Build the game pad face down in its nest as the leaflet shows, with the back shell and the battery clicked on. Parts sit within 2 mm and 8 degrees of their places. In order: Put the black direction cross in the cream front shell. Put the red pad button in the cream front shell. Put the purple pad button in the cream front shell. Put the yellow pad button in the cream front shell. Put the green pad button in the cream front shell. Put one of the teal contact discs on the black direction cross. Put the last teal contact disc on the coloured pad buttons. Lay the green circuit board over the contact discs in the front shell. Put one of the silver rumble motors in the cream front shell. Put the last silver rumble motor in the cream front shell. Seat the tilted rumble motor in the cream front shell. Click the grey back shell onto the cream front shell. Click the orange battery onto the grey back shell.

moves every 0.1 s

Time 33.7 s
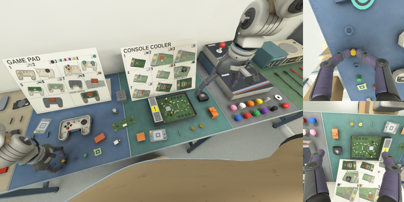C557 R559587325500600500403500475126t500426646i500574647e602492301 L397649270500600500489500599009t500513646i500487646e363546244

L499476509500499500500
L496471526500497500500
L493475542499495500500
L492485555499494500500
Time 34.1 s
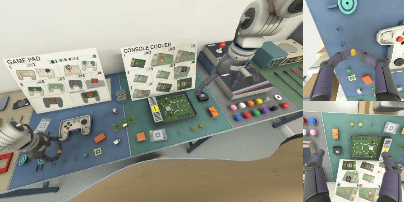C557 R559587325500600500403500475126t500426646i500574647e602492301 L395639281500600500485500599009t500513646i500487646e364540248

L492495559500494500500
L491499561500494500500e526498540
L491504554501495501500
L493510543501496501500
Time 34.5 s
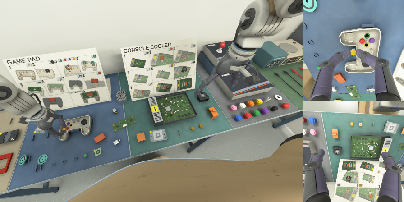C557 R559587325500600500403500475126t500426646i500574647e602492300 L391639306501600499477501597009t500513646i500487646e374540264

L496512526
L498506510
hold
L499499498
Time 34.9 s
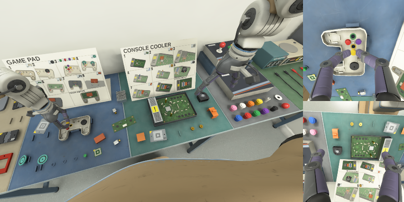C557 R559587324500600500403500475126t500426646i500574647e602492300 L390642313500600499475501597009t500513646i500487646e379542269

hold
L500501499
L500505499
L500508499
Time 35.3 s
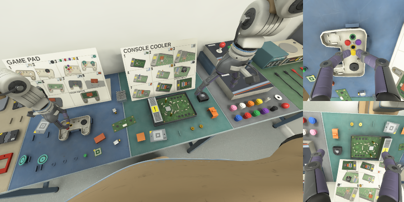C557 R559587325500600500403500475126t500426646i500574647e602492301 L390643314500600500475500597009t500513646i500487646e379543269

L501508498
L501507498
L500505499
L500503499
